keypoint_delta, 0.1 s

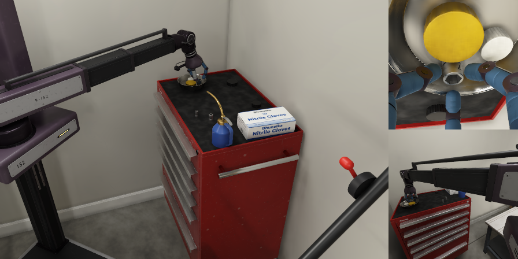R 25 802 1670, 27 94 20, 14 -25 96, 30, tips 0 -23 147, 20 11 147, -20 11 147. Camera 852, 0 56 83, 100 0 0

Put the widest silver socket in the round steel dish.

R499472498502498506501500498t500500500i499500500m500500500
